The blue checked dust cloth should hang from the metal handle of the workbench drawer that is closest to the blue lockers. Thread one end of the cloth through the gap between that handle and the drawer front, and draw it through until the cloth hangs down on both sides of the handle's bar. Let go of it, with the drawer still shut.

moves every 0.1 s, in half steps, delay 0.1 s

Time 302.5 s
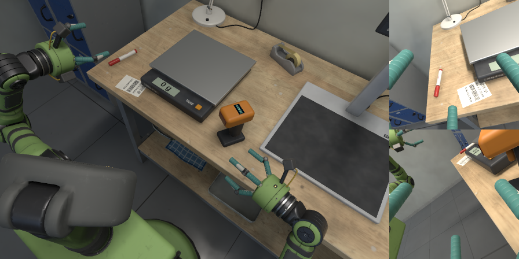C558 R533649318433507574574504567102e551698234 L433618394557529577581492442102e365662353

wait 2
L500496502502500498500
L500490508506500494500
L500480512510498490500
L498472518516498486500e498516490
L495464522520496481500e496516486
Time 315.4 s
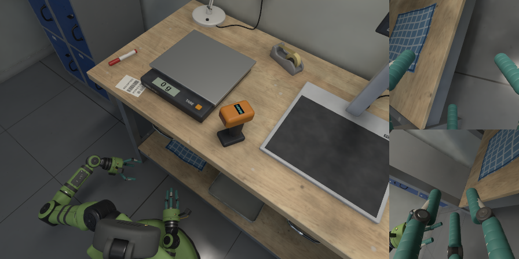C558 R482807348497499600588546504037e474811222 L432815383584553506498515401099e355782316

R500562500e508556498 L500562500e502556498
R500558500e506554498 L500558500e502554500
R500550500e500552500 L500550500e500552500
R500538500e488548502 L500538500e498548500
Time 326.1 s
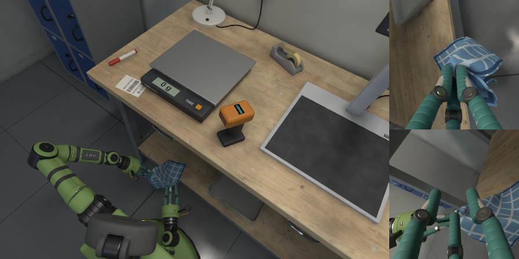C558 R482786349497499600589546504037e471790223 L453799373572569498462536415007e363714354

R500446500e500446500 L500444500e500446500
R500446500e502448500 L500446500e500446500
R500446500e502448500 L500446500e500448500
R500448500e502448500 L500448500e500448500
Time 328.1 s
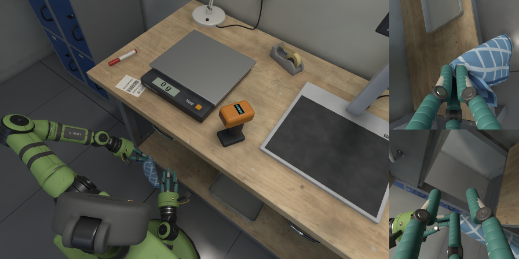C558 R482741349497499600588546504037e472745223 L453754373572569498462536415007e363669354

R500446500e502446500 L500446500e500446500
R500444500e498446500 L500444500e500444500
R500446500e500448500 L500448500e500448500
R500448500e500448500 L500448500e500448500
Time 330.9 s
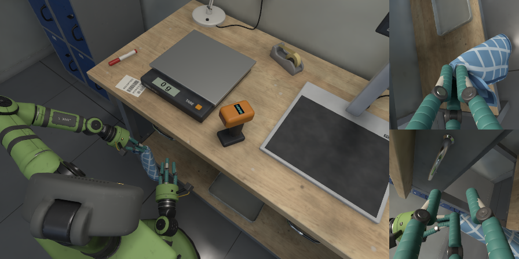C558 R482720348497499600588546504037e473724222 L453733373572569498462536415007e363648355

hold
hold
hold
hold
hold
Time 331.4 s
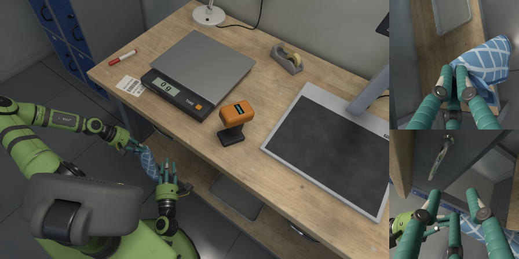C558 R482720348497499600588546504037e473724222 L453733373572569498462536415007e363648354

Le494510494
hold
Le490516490
hold
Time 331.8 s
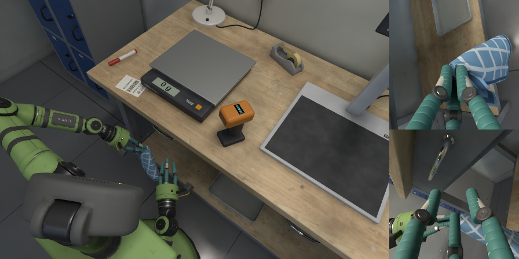C558 R482720348497499600588546504037e473724222 L453733373572569498462536415007e362649354

Le490516490
hold
Le492514492
L500500500484486500500
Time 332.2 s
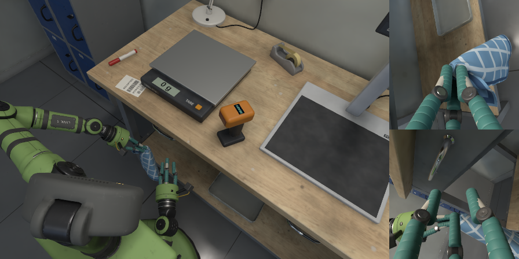C558 R482720348497499600588546504037e473724222 L453733373572569498463536415007e360651352

R500498500502500502500 L500500500454456501500
R500496500504500502500 L500500500424428504500
R500494498506500502500 L500500500406410505500
R502494498506500502500 L500500500400404503500
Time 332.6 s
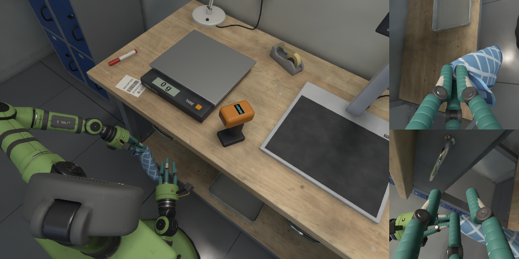C558 R482719348497497600588547504037e475724222 L453733373572570497493503400007e361651352

R502492498506500502500 L500500500400402503495
R502492500506500502500 L500500500400402503500
R500492500506500502500 L500500500398402503500
R500494500506500502500 L500500500398402503500
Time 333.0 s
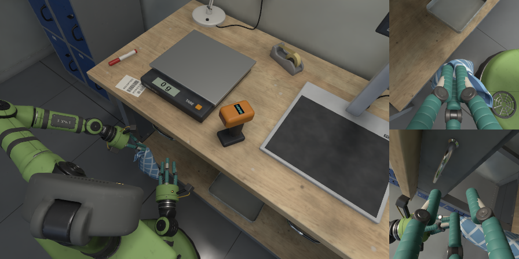C558 R482718348497493600588548506037e478726222 L453733373572569498551445434005e361650353

R502494500506500502500 L500500502398402503500
R502494498506500500500 L500500502398402503500
R502492498506500500500 L500500500398402503500
R500492498506500502500 L500500500398402503500
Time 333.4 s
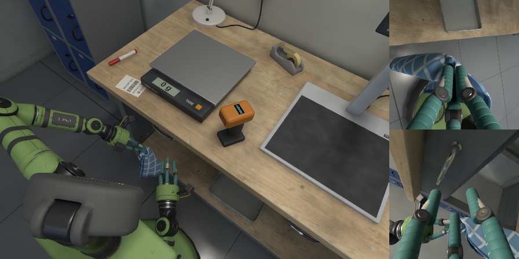C558 R482717348497490599587548508037e482727221 L453733373572569497569428500005e363648354

R500494500506500502500 L500500500398402503500
R500494500506500502500 L500500500398402503500
R502494500506500502500 L500500500398402503500
R502492498506500502500 L516506504412416496500
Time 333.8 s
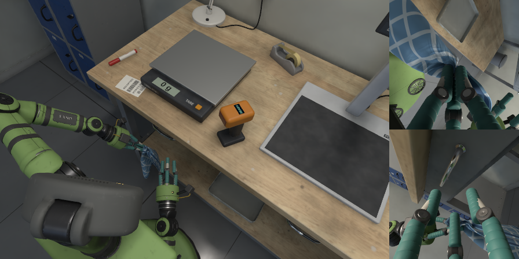C558 R482716348497486599587549510037e485728222 L453733373572569498543457579004e365645356

R502494498506500502500 L550524511441444480500
R500494500506500502500 L581538518471468465500
R500494500506500502500 L599540523491480456500
R500492500506498500500 L607532527501484452500e507700458
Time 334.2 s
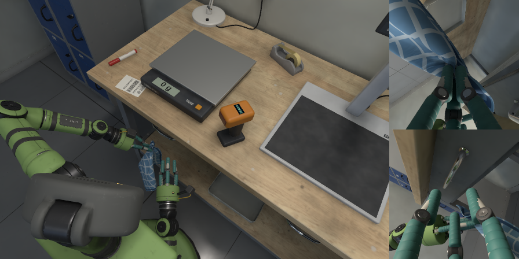C558 R482715348497483598586549511037e489729222 L463738375582557500521470593004e363665355

R502492498508500500500 L613522527503484452500e533690455
L599516521505488460500e543656457
R500498500504500502500 L564510512503492474500
R500498500
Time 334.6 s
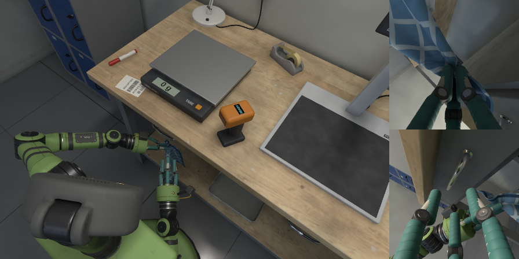C558 R483714348497480598586549513037e493729222 L479741379593536507506465594004e368692348

hold
hold
hold
hold
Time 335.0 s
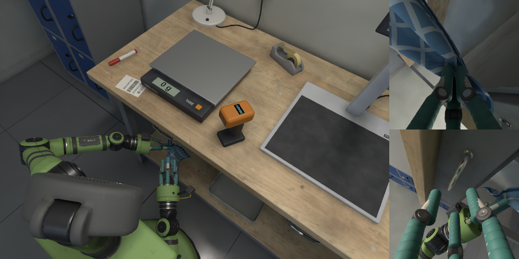C558 R483714348497479598586549513037e494729223 L480741379594534508505465593004e369694347

hold
hold
hold
hold
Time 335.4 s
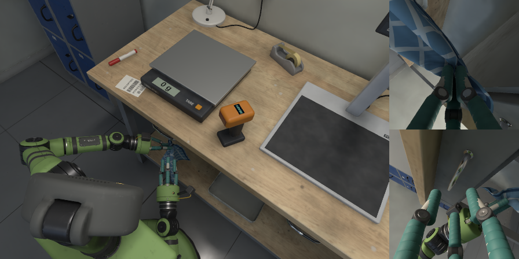C558 R483714348497479598586549513037e494729223 L480741379594534508505465593004e369694347

hold
hold
hold
hold
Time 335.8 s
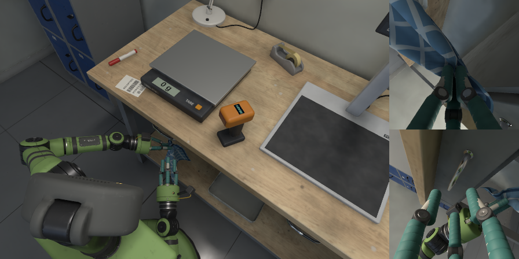C558 R483714348497479598586549513037e494729223 L480741379594534508505464593004e369694347

hold
hold
hold
hold
